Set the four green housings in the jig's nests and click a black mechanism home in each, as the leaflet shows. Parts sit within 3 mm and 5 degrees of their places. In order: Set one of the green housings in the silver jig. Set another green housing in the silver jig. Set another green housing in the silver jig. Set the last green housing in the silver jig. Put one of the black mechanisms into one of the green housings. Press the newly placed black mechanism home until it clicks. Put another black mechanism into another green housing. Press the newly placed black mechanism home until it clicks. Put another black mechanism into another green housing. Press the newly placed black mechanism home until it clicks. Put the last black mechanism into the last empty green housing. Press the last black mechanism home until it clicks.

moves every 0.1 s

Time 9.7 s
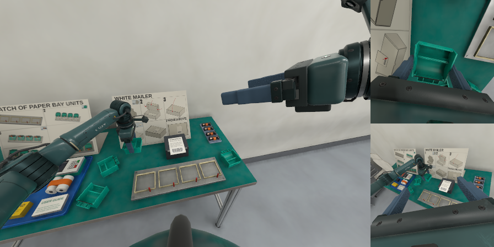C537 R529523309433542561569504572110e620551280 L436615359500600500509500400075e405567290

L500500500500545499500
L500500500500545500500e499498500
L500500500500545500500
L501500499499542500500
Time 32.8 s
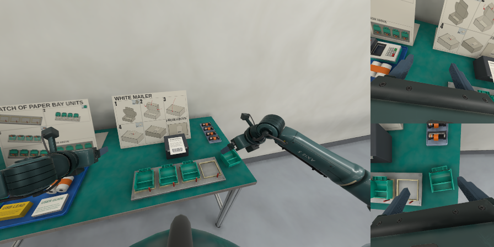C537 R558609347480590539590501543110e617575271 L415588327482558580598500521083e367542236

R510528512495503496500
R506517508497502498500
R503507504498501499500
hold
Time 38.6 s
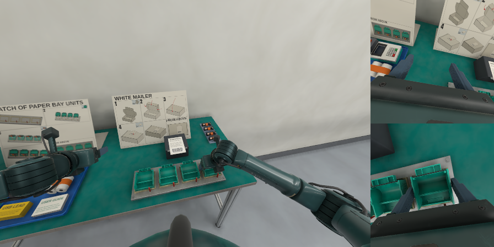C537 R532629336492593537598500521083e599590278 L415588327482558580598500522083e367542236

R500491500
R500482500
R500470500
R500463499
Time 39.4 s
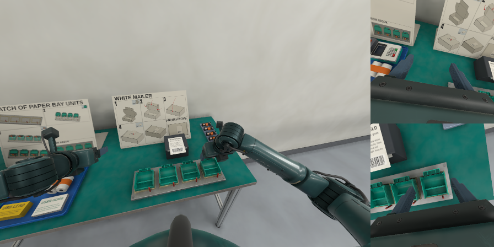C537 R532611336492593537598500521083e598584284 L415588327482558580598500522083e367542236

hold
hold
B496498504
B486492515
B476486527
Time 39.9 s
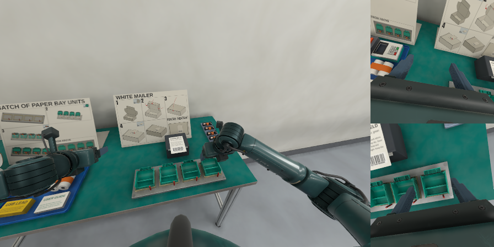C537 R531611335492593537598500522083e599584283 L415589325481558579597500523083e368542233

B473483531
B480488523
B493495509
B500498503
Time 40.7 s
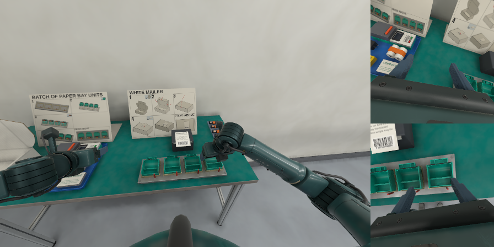C536 R531613338492593537598500522083e598587286 L415590328482558580598500522083e367545238

B494483523
B493481527
B492478531
B491476534
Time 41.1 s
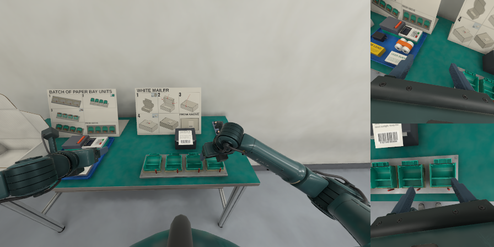C536 R531613335492593537597500522083e598586284 L414590324481558579597500523083e368544233

B491474537
B490472540
B490469543
B489467545
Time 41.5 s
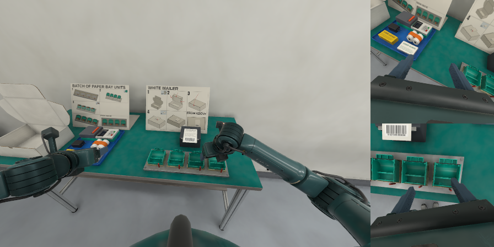C536 R525616340492593537598500522083e592589288 L408593330482558580597500522083e362548239

B489466548
B488465550
B488463552
B488462553
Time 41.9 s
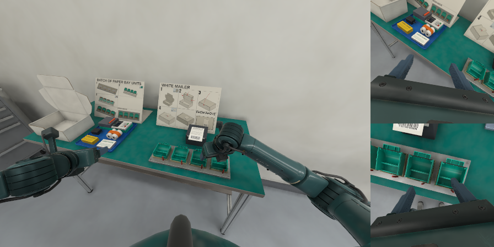C536 R531608337492593537597500523083e599581286 L415585326481558579597500523083e369539235

B487462554
B487462555
B487461555
B487460555
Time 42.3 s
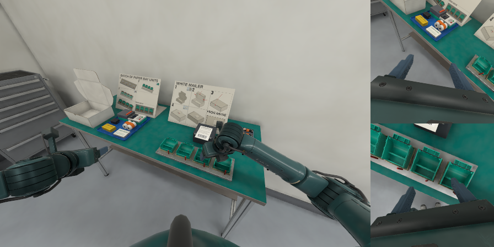C536 R533613338491593537597500525083e602587288 L417590324479558579597500525083e373545232

B487460555
B488461556
B488462555
B487462553
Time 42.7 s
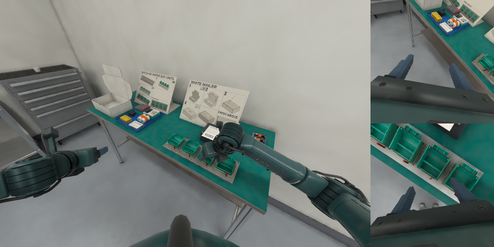C536 R529614339491593537597500524083e597587288 L413591327480558579597500524083e368546235

B487463551
B488464550
B489466548
B490468546
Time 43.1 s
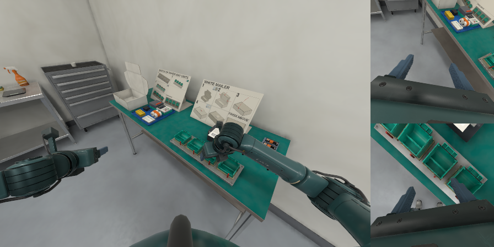C536 R531612339491593537597500524083e598585288 L414589326480558579597500524083e369543234

B490469544
B490471541
B490474537
B491476534
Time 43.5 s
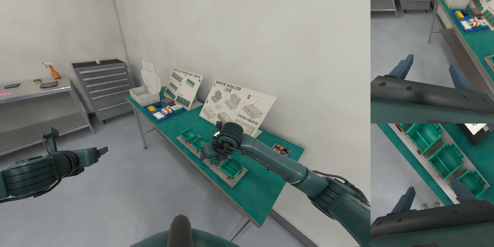C537 R530614337491593537597500523083e598587286 L414591326480558579597500524083e368545234

B492478531
B494480528
B494483524
B495486520
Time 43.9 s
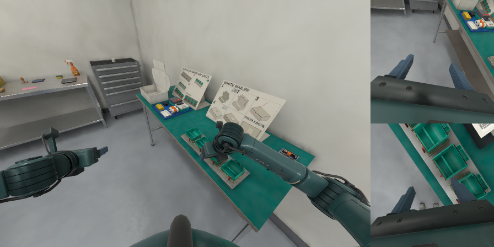C536 R529612340492593537598500522083e596585288 L413589330482558580597500522083e366543239

B496489516
B497492512
B498495508
hold
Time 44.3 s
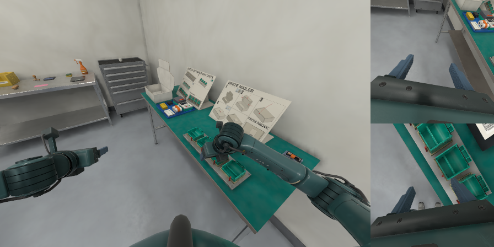C536 R531612339492593537598500521083e597585287 L414588330482558580598500522083e366543239

hold
R507501500501499500460
R515502500502498500460
R528504500503497501460
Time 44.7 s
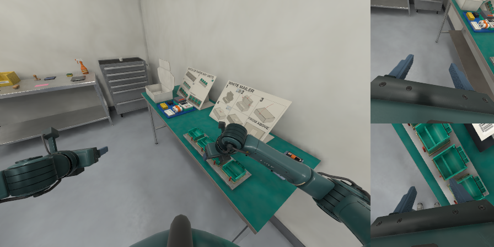C536 R533612338491592538597500523072e600584284 L413589328482558580598500522083e366543238

R538505501504496502465
R545505501505495502500
R548506501505495502500
R549506500505495502500
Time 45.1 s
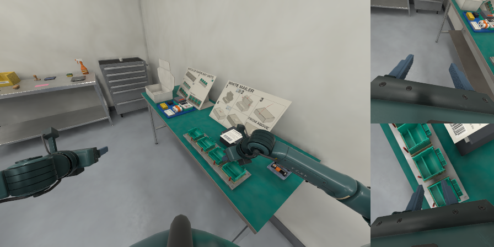C536 R553614339486589544596500529037e617578270 L414589330482558580598500521083e366543240

R549506500505494502500
R549506501505494502500
R549506501505495502500
R549506500505495502500
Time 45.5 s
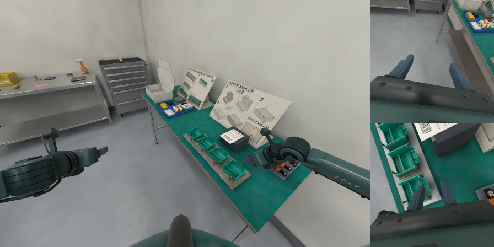C536 R574617339480585549593500538037e630564253 L414589330482558580598500521083e366543240

R549506500506494502500
R549505500506494502500
R548505500505495503500
R545505500505495503500
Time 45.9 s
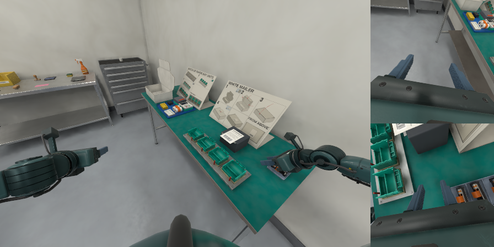C536 R596619339472580553589501546037e635548245 L414589330482558580598500521083e366543240

R541505500505495502500
R531504500503496501500
R519502500502498501500
R508500500
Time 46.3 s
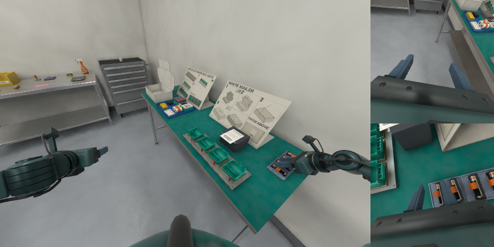C536 R610621340467576556586500550037e635544243 L414589330482558580598500521083e366543240

hold
hold
R501503499500499500497
R502506499
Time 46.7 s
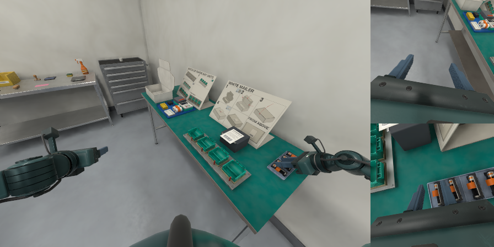C536 R610621339467576556586500551035e635544243 L414589330482558580598500521083e366543240

R503510498
R503512498
R502515499
R501516500
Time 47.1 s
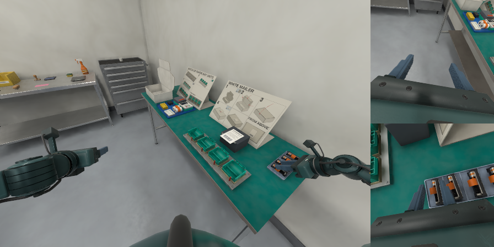C536 R612625339467576556586500551034e635547243 L414589330482558580598500521083e366543240

R501513500
R500509500
R500505500
hold
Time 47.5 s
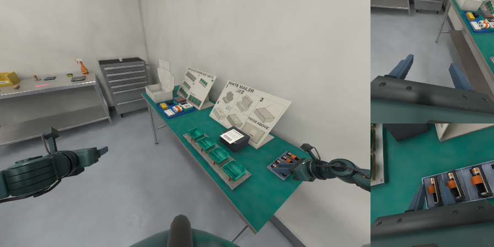C536 R612631339467576556586500551034e635551244 L414589330482558580598500521083e366543240

hold
R500500500500500500481
hold
hold
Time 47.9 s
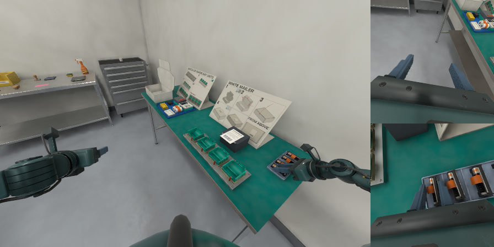C536 R612631339467576556586500551027e635551244 L414589330482558580598500521083e366543240

hold
hold
hold
R500494500
R500486499
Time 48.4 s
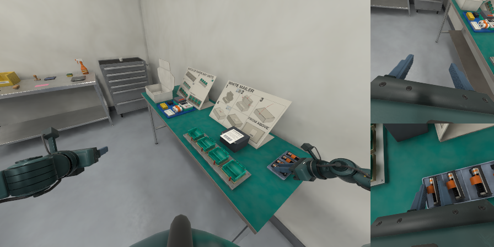C536 R612629339467576556586500551027e635550244 L414589330482558580598500521083e366543240

R499476499
R495471500
R485473499
R474480498500499500500
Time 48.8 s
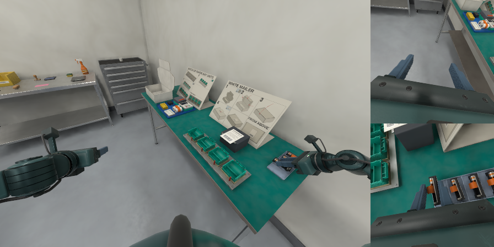C536 R609619338467576556586500551027e635542242 L414589330482558580598500521083e366543240

R462489497
R453497496
R449500495
R448500495
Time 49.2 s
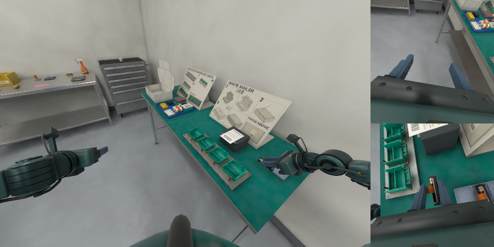C536 R586616336466576555585500552027e635544243 L414589330482558580598500521083e366543240

R448500495500500500500
R450500495
R449499496500499500500e490538515
R449499496
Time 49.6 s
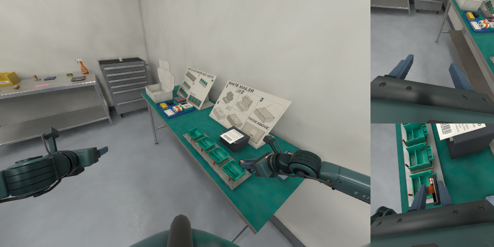C536 R567616334466576555585500553027e632559248 L414589330482558580598500521083e366543240

R454501496
R462504495
R474504497
R486504499
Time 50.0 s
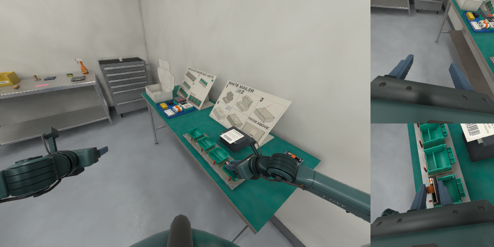C536 R549617333466576555585500553027e626574254 L414589330482558580598500521083e366543240

R494503499
hold
hold
R502501500
R504502500
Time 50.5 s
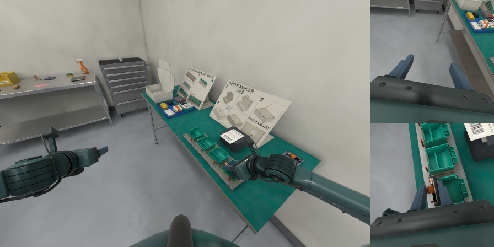C536 R549618332466576555585500553027e625576254 L414589330482558580598500521083e366543240

R505504500500501500500
R505507500
R503511500
R501514499
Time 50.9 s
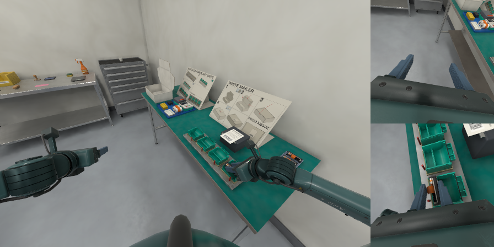C536 R551621332466576555585500552027e625576253 L414589330482558580598500521083e366543240

R500514500
R500512500
R500509500
R500506500
